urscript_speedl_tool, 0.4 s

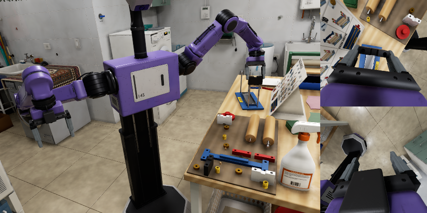R -397 391 663, 0 100 0, -86 0 -52, 94. L 539 449 1299, -5 92 -40, -99 1 13, 80. Base. Camera 661, -4 42 91, 100 9 0

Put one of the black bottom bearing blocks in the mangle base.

speedl(in_tool([0.000, 0.000, 0.000, 0.00, 0.00, 0.00]), a=5) # right
rq_move(0) # right
speedl(in_tool([-0.040, 0.001, 0.094, 0.00, 0.00, 0.00]), a=5) # left
rq_move(62) # left
set_base([0.000, 0.000, 0.000])
